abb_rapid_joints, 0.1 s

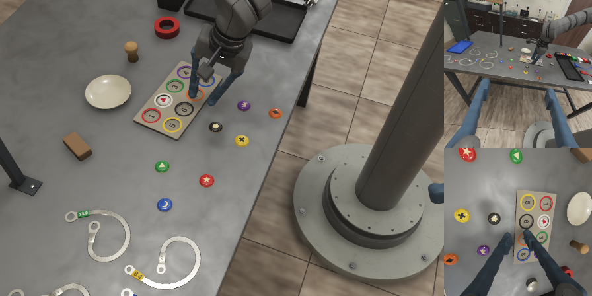R joints 70 44 -96 103 85 -97 59, 526 -257 43, 18 -21 -96, 57 -77 28, 26. L joints 35 83 -59 131 116 -21 140, 430 184 232, 41 -79 -46, -88 -47 1, 124. Camera 920 271 776, -37 -44 -82, -77 63 1
T_ROB_R: MoveAbsJ [69.6,43.6,-95.8,102.5,84.9,-97.0,58.7], vmax, fine, tool0;
T_ROB_R: g_MoveTo 26.0;
T_ROB_L: MoveAbsJ [35.3,83.1,-59.4,131.0,116.3,-21.5,139.6], vmax, fine, tool0;
T_ROB_L: g_MoveTo 124.0;

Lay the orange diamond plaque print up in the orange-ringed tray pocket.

T_ROB_R: MoveAbsJ [69.7,42.2,-96.9,108.6,89.9,-97.3,67.8], vmax, fine, tool0;
T_ROB_L: MoveAbsJ [35.3,83.1,-59.4,131.0,116.3,-21.4,139.6], vmax, fine, tool0;
